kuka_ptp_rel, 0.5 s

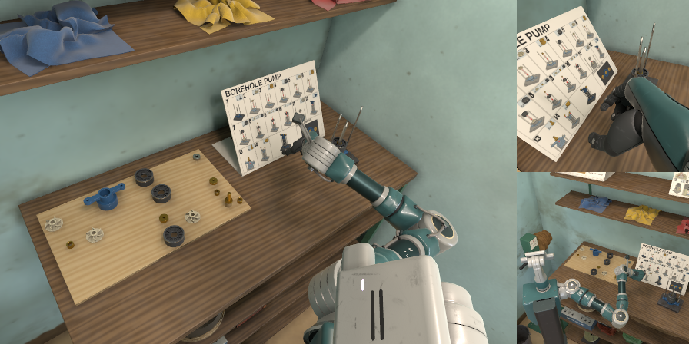R joints 110 139 -93 125 -144 82 -65, 188 -667 190, 56 -33 -76, -50 -87 1, 24, tips 15 20 124, 15 74 125, 6 43 75, -10 40 66, -22 39 60. Torso joints 719. Base. Camera 226 129 886, 4 -69 -72, -98 -18 12

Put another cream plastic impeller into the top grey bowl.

PTP_REL {A1 1.75, A2 -11.54, A3 -11.94, A4 5.85, A5 -5.88, A6 5.10, A7 12.60}
GRIP(24.2)
